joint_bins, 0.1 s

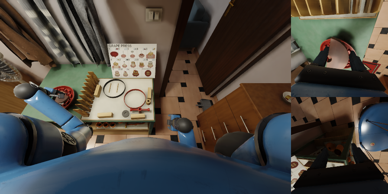R joints -10 -35 144 0 -89 -77, 286 -179 57, 34 6 -94, -94 7 -33, 74. L joints 52 21 112 9 -113 31, 411 589 172, 32 17 -93, -93 23 -28, 66. Torso joints 612. Base. Head 0 61. Camera 96 0 760, 49 0 -87, 0 -100 0

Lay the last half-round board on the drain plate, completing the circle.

128 128 128 128 128 128 200 131 140 100 122 130 129 149 128 128 128 128 128 128
